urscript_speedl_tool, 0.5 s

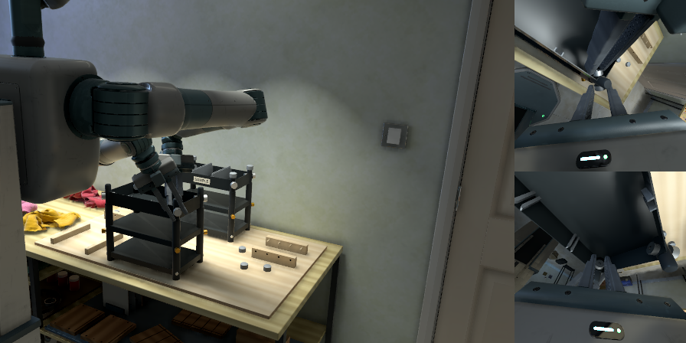R -237 483 1332, 13 86 -50, 92 8 38, 20. L -217 487 1279, 43 89 17, 83 -47 31, 30. Base. Camera 1511, 1 26 97, 100 -5 0

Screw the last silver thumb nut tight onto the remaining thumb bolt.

speedl(in_tool([0.000, 0.000, 0.000, 0.00, 0.00, 0.00]), a=5) # right
rq_move(255) # right
speedl(in_tool([0.000, -0.001, -0.003, -0.24, 0.01, 0.00]), a=5) # left
rq_move(255) # left
set_base([0.000, 0.000, 0.000])
